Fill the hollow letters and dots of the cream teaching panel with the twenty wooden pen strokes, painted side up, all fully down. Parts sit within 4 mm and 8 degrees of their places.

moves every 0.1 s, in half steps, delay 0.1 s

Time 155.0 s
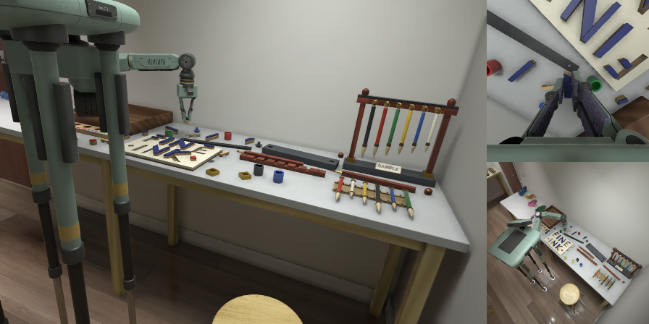C521 R441583592500600500408500461013e351531582

R543500411498462498500e538482506
R540498412498462500500
R540500412500462500500
R540500412500462500500
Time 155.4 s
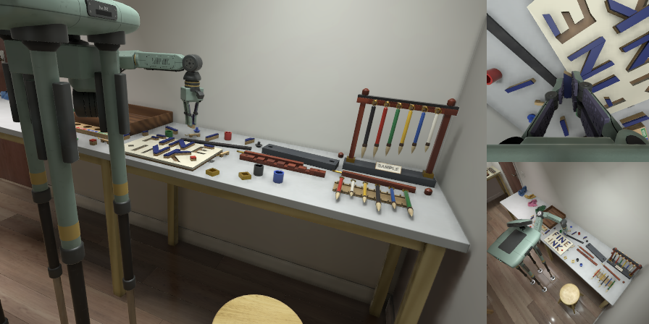C521 R450583573500600500422500437013e359527584

R540500412498462498500
R541502410498462498500e564504509
R540508414498462500500e569512510
R536526424498464500500e567502503
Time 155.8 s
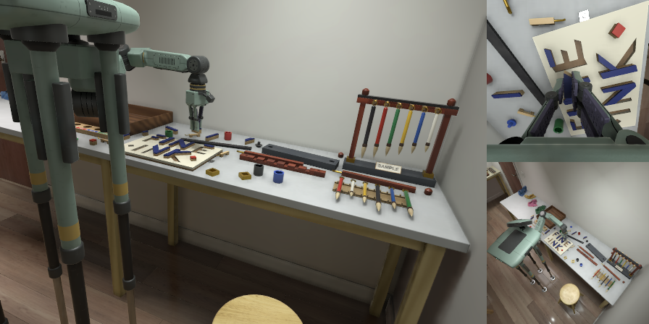C521 R459583554500600500442501419013e371522584

R532540435500466500500e560494498
R518552461500474500500
R507556485498484498500
R500546498498494498500
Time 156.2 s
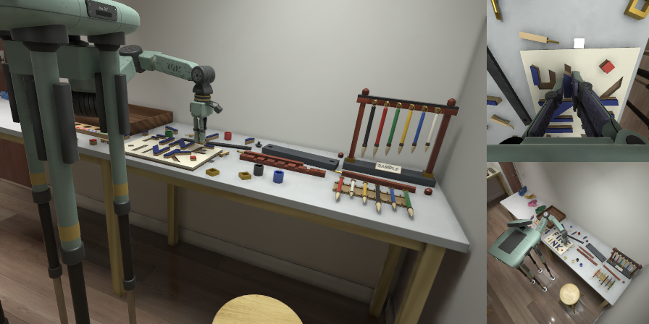C521 R464592543500600500461500408013e384523584

R500530502
R500516500
R500510500
hold
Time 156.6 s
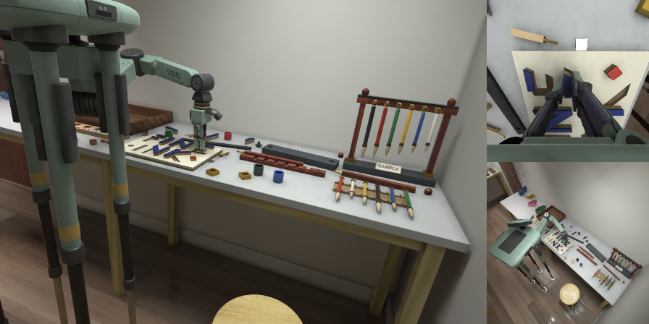C521 R464598543501600500462500408013e385526585

hold
hold
R502506500
R504510501
R504510501
